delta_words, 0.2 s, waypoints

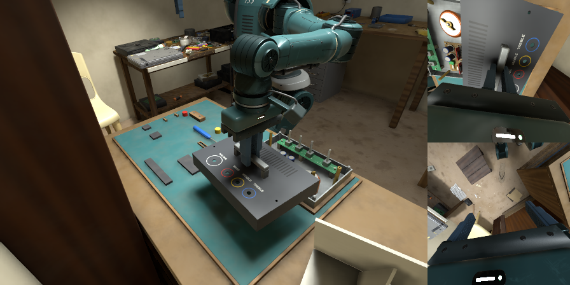R -167 170 1270, 0 100 0, 24 0 -97, 110. L 56 332 404, -1 100 -1, -84 -1 -55, 13. Base. Camera 477, -4 58 81, 100 6 0

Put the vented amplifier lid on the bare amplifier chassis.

R right 0 L right 21 up 18 away 17 cw 29 close 13 B500500500
